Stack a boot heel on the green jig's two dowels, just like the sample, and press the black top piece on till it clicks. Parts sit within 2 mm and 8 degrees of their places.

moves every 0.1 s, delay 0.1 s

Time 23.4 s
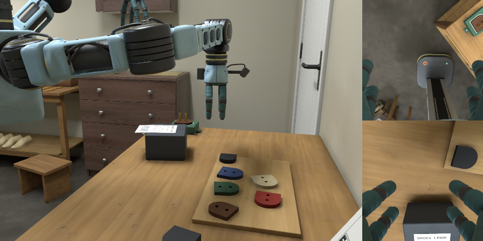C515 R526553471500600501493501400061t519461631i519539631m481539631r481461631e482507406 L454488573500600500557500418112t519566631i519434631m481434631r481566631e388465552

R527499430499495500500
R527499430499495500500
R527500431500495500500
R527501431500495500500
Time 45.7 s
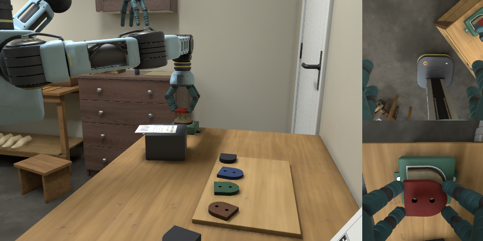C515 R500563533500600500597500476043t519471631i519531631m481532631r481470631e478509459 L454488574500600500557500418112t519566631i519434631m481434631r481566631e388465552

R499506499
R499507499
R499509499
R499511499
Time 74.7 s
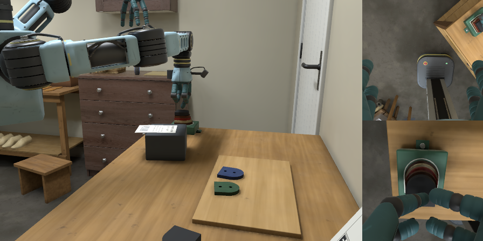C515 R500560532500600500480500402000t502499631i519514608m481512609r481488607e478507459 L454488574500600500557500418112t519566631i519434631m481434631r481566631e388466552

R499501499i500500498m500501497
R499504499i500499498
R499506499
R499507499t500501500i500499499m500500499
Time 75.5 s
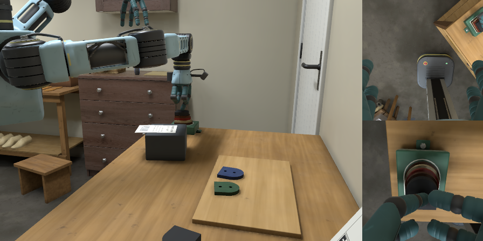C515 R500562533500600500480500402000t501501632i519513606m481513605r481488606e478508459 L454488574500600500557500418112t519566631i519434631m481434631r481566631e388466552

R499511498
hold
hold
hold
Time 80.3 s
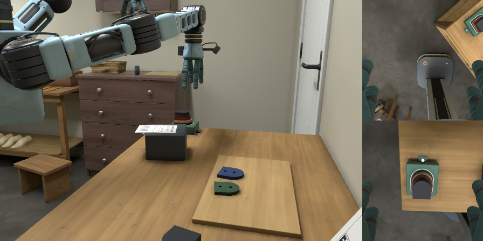C515 R509539531500600500480500402111t519434631i519566631m481566631r481434631e473499464 L454488574500600500557500418112t519566631i519434631m481434631r481566631e388466552

hold
hold
hold
hold
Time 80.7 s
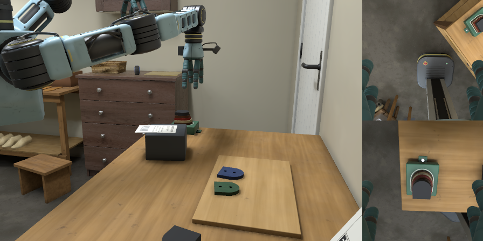C515 R509539531500600500480500402111t519434631i519566631m481566631r481434631e473499464 L454488574500600500557500418112t519566631i519434631m481434631r481566631e388466552

done
